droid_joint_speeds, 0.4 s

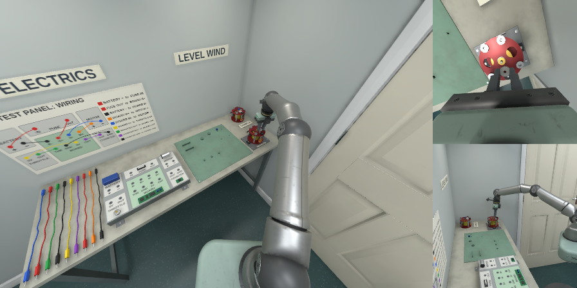R joints 16 62 18 46 -15 69 -20, 760 -108 122, 10 3 -99, 28 -96 0, 20. Torso joints 530. Head 2 45. Camera 13 153 719, 70 3 -71, 4 -100 0

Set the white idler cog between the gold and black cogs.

[0.00, 0.02, -0.01, 0.04, 0.00, -0.06, 0.01, 1.00, 0.000, 0.00, 0.00]
